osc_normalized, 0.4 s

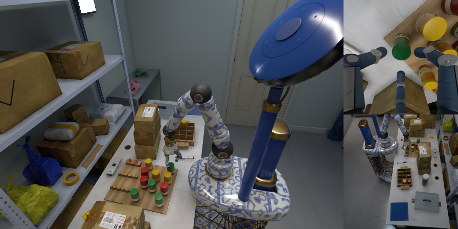R 358 -51 127, 0 -1 -100, 94 34 0, 56, tips 0 -37 147, 31 18 146, -31 18 146. Base. Camera 145 749 1041, 20 -81 -56, -98 -21 -3

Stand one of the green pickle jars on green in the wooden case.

[-0.001, 0.004, -0.029, 0.000, 0.000, 0.000, 0.20, 0.000, 0.000, 0.000, 0.000, 0.000, 0.000, 0.000, 0.000, 0.000, 0.000, 0.000, 0.000]
